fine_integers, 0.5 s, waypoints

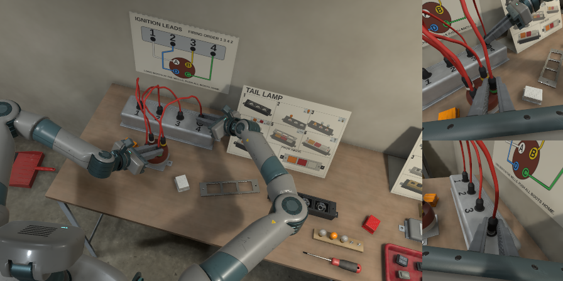R 816 -141 121, 43 72 -54, 86 -51 1, 21. L 608 -24 133, 73 -42 -55, -50 -87 0, 17. Base. Camera -49 -296 1221, 57 7 -82, 25 -96 9
81558,-14090,12083,-20916,-12055,-11473,2098,60802,-2363,13256,24767,-6634,13433,1702,0,0,0

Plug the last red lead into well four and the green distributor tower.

81604,-13991,8869,-21034,-12099,-11229,96,60799,-2364,11266,24956,-6679,13085,0,-12,-13,3
